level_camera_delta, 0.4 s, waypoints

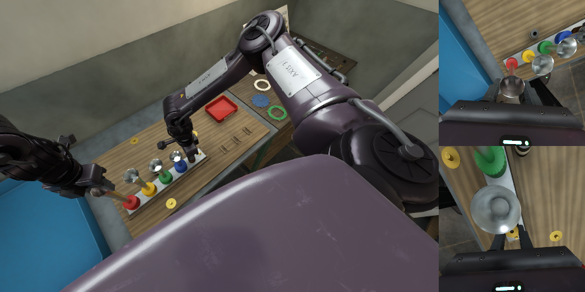R -127 654 332, 0 100 0, -51 0 86, 27. L -352 491 134, 0 100 0, 99 0 17, 49. Camera 752, 0 87 50, 100 0 0

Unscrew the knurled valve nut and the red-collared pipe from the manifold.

R500500499499425501515 L501501500500437500513
